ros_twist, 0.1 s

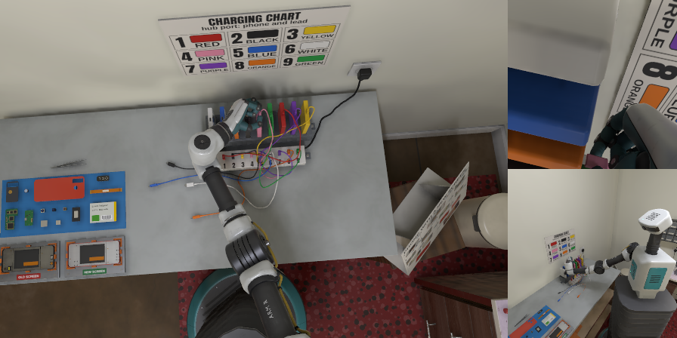R 543 -530 995, -50 -74 -44, 78 -61 14, 0, tips 12 38 104, 19 57 107, 6 45 62, -10 43 56, -22 42 51. Base. Camera 283 -297 2091, 14 -10 -99, -63 -78 -1

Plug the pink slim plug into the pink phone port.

twist: {linear: {x: 0.000, y: 0.001, z: -0.007}, angular: {x: -0.03, y: -0.02, z: -0.06}}
gripper: {position: 0.001}
thumb: {thumb_x: 0.000, thumb_y: 0.000, thumb_z: 0.000}
index: {index_x: 0.000, index_y: 0.000, index_z: 0.000}
middle: {middle_x: 0.000, middle_y: 0.000, middle_z: 0.000}
ring: {ring_x: 0.000, ring_y: 0.000, ring_z: 0.000}
little: {little_x: 0.000, little_y: 0.000, little_z: 0.000}
cmd_vel: {linear: {x: 0.000, y: 0.000}, angular: {z: 0.00}}
